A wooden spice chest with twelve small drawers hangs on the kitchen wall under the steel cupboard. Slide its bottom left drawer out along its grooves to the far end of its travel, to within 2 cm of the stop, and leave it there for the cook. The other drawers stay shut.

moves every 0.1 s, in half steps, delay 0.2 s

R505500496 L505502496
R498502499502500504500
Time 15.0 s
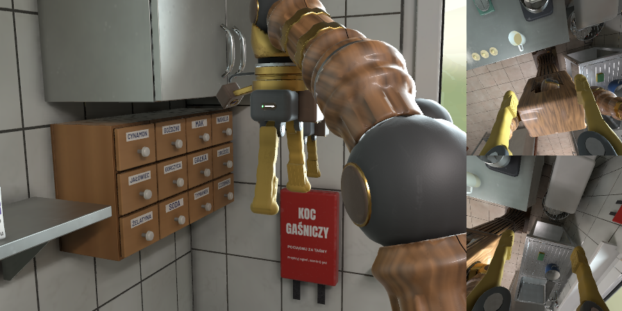C508 R536553502500600500543500590100e577519436 L516537397500600500543500590100e538517331

R486512503505500510493
R469528509509500520500
R453540516515500530495
R438550521518500536500
R429556525521500543495
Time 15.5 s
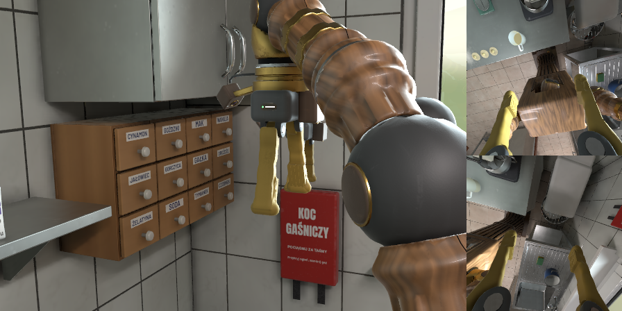C508 R533555503494600503543500590090e578519435 L516536398500600500543500590100e538517331

R425556527522500544500
R422556528523500547495
R422554528523500547500
R422554528523500547495
R421552529523500547500
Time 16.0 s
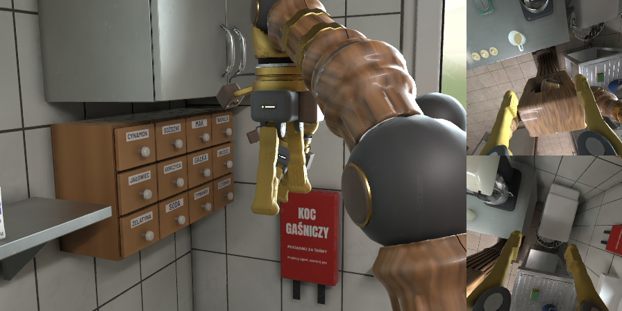C508 R519567508467593515543501590078e581517432 L516536398500600500543500590100e538517331

R421550529523500547495e478520552
R420548531523500547500e480526567
R420546531523502547495
R420544531523502547500
R419542533523502547495
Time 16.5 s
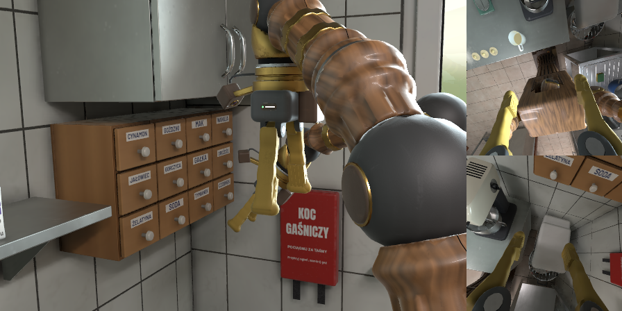C508 R500578515438573529542500591063e585518439 L516536397500600500543500590100e538517331

R421540534523500547500
R418536534521500546497
R418532534521500546500
R420526536523502547500
R421520538522502549500
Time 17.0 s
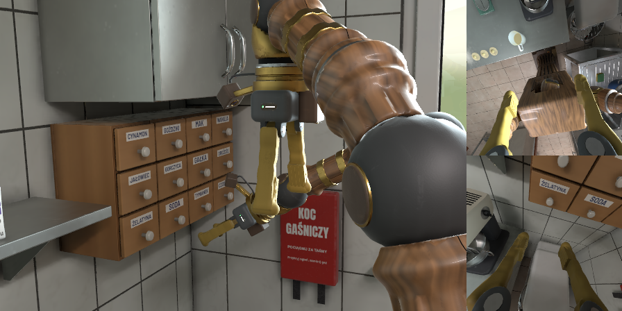C508 R484586521421550536542500591055e592526459 L516536397500600500543500590100e538517331

R424512545524502550500
R429504548522504549500
R435498549521504546500
R449496542518502539500
R462496531514502532500
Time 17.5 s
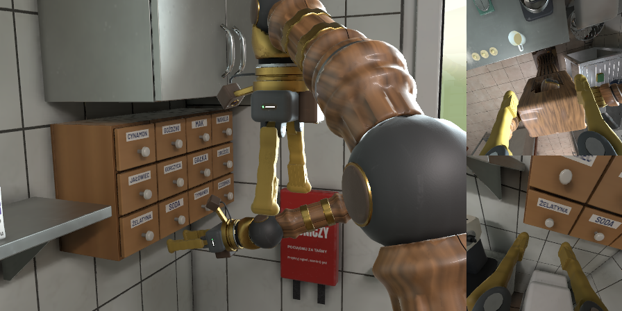C508 R465590528410515542542499591055e591564489 L516536398500600500543500590100e538517331

R480496521
R492496509506500513500
hold
hold
R504494498502500501500
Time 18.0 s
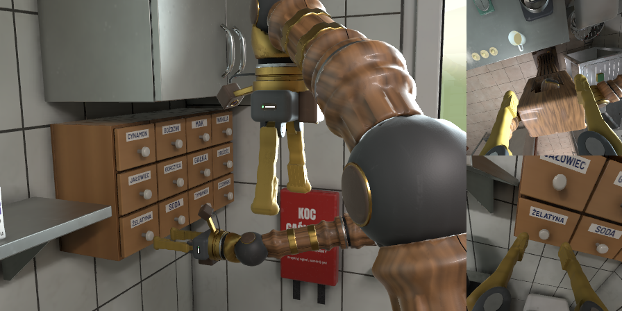C508 R459590533410501543543500590055e587576493 L516536398500600500543500590100e538517331

hold
R505494496
hold
R507494497500500500495
R493496503
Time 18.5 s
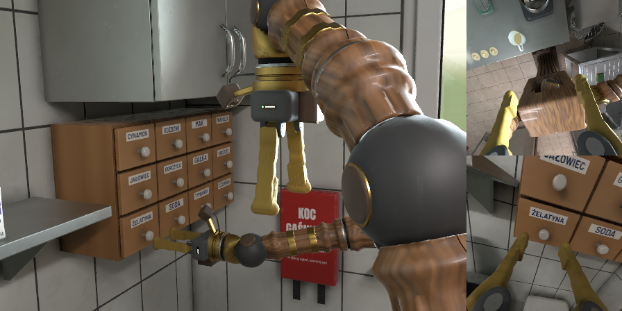C508 R459590533410500543543500590055e587577493 L516536398500600500543500590100e538517331

R474494512500500500488
R455494517
R445494521500500500494
R452494518
R467494512
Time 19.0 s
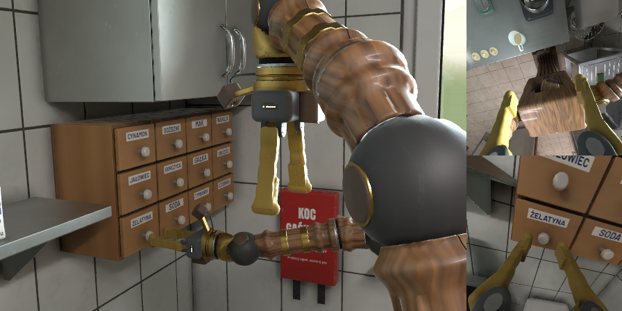C508 R454590535410500543543500590039e582578492 L516536398500600500543500590100e538517331

R482494506
hold
hold
R504492493502500501464
hold
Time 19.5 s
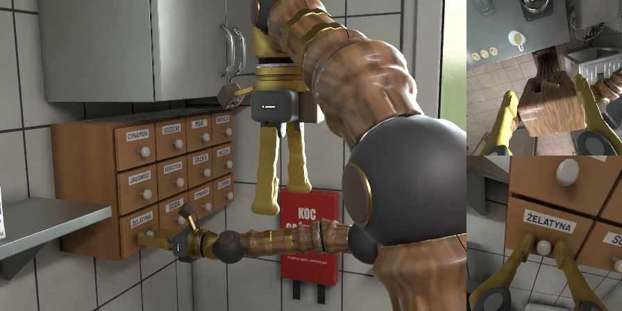C508 R447591539410500543543500590036e573580490 L516536398500600500543500590100e538517331

hold
hold
hold
hold
R519492488
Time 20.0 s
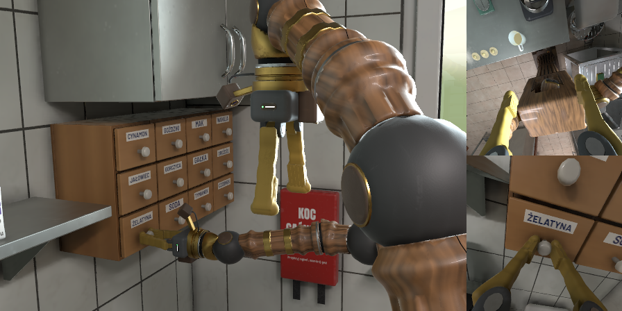C508 R447591538410500543543500590018e573580490 L516536397500600500543500590100e538517331

R534492483
R559492473
R578494463500500500500
R592494457
R598496454e560498513
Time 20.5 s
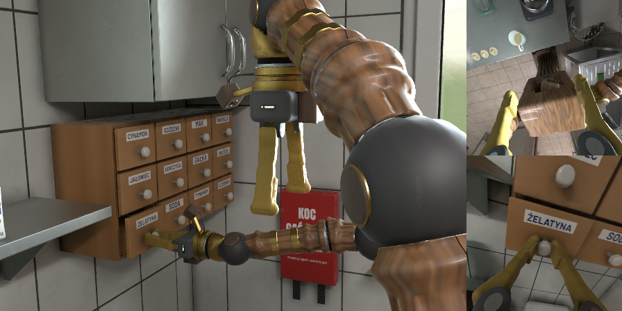C508 R452591536410500543543500590018e577579491 L515536397500600500543500590100e538517331

R595496455e557504511
R589496458e553512509
R573496465
R556496473
hold
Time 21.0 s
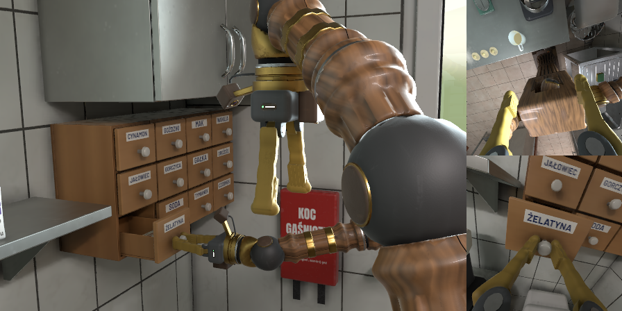C508 R470591527410500543543500590018e599577494 L516536397500600500543500590100e538517331

R520496491
R510496495500500500500
hold
hold
hold
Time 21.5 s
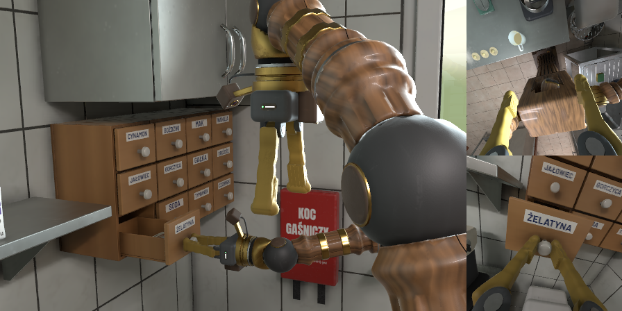C508 R474591525410500543543500590018e603578494 L516536398500600500543500590100e538517331

hold
hold
R507496497
R510496495
R513496494
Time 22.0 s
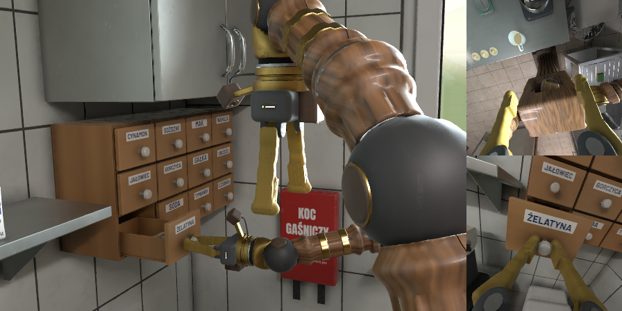C508 R474591525410500543543500590018e603578494 L516536398500600500543500590100e538517331

R514496492
R516496493
R516496493
R516496493
R516496493
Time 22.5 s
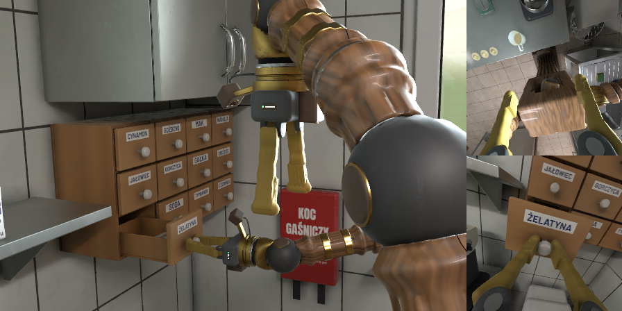C508 R476591525410500543543500590018e604578494 L516536398500600500543500590100e538517331

R516496493
R516496493
R516496493
R516496493
R517496492
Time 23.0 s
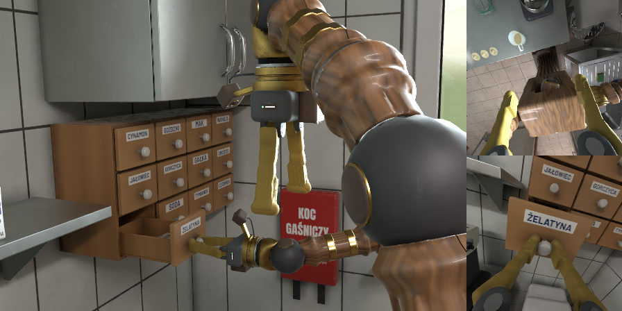C508 R477591524410500543543500590018e607579494 L516536398500600500543500590100e538517331

R507496497
hold
L509500494
hold
hold
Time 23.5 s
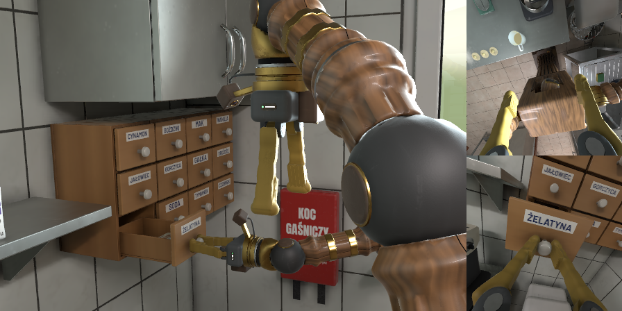C508 R477591524410500543543500590018e607579494 L516536397500600500543500590100e538517331

hold
R507496497500500500516
hold
hold
R505494499
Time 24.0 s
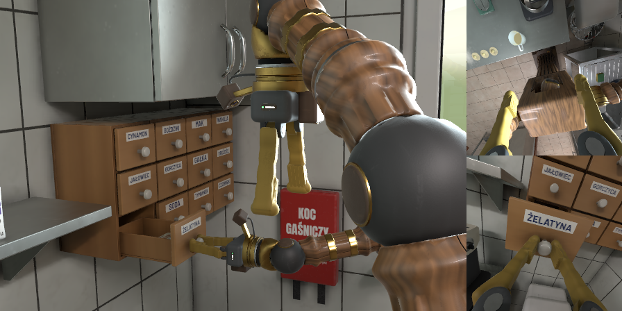C508 R478591524410500543543500590030e607579494 L516537397500600500543500590100e538517331

R512494496500500500521
R528494489
R549496478
R571494468
R584496462
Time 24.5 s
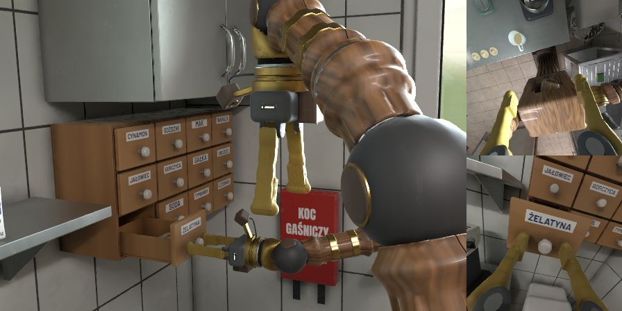C508 R479591523410500543543500590055e608579494 L515537398500600500543500590100e538517331

R589494461
R579494466
R562496475
R541494483
R525496490
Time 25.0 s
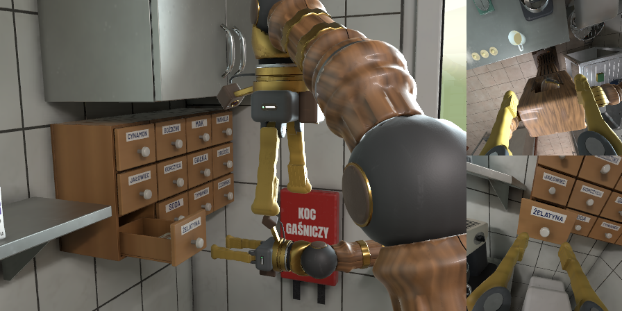C508 R494590515410500543543500590055e624588492 L516537397500600500543500590100e538517331

R515496495
hold
hold
hold
hold
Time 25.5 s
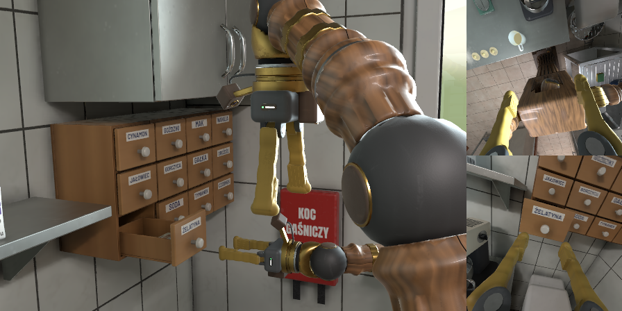C508 R497591514410500543543500590055e626590492 L516537397500600500543500590100e538517331

R510494499
R512492500
hold
hold
R510494499
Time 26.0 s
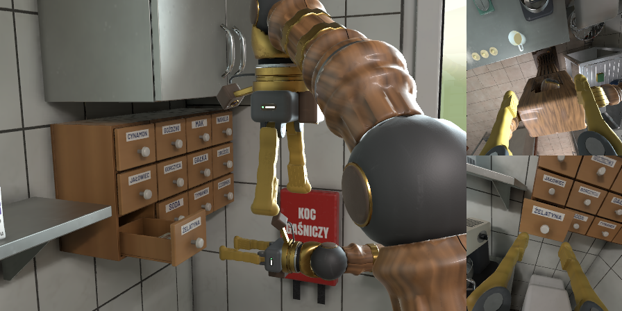C508 R497590514410500543543500590055e627590492 L516537397500600500543500590100e538517331

hold
hold
hold
hold
hold
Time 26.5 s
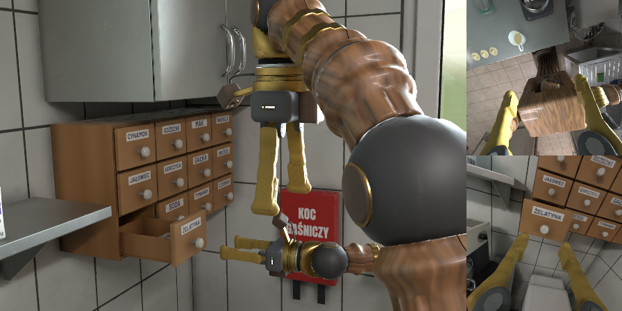C508 R497590514410500543543500590055e627590492 L516537397500600500543500590100e538517331

hold
hold
hold
hold
hold
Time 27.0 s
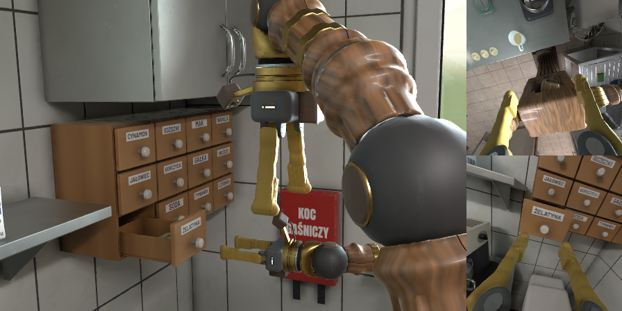C508 R497590514410500543543500590055e627590492 L516537397500600500543500590100e538517331

hold
hold
hold
hold
hold
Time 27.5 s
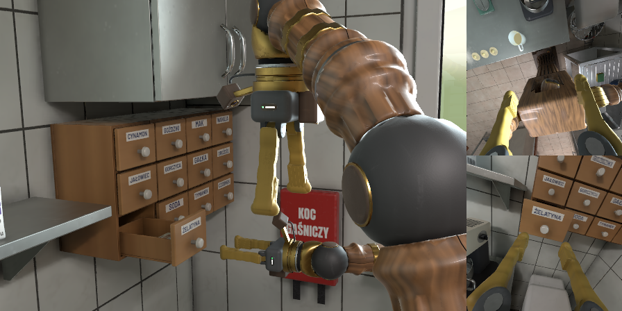C508 R497590514410500543543500590055e627590492 L516537397500600500543500590100e538517331

hold
hold
hold
hold
hold
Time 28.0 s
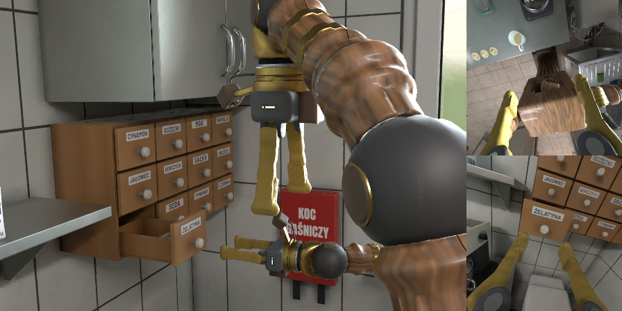C508 R497590514410500543543500590055e627590492 L516537397500600500543500590100e538517331

done
